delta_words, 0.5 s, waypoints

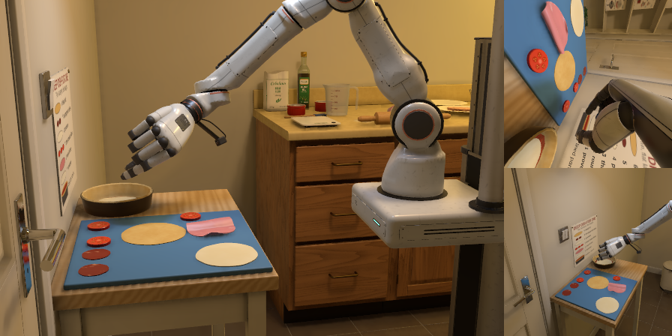R -290 322 1336, -82 57 -6, 8 1 -100, 26, tips 21 34 177, 21 102 179, 9 61 104, -14 57 93, -30 55 84. Base. Camera 451, 0 23 97, 100 1 0

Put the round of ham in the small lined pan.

R right 88 down 35 near 31 ccw 33 tipright 1 open 5t500496500i500501499m500500501r500500501l500500500 B500500500
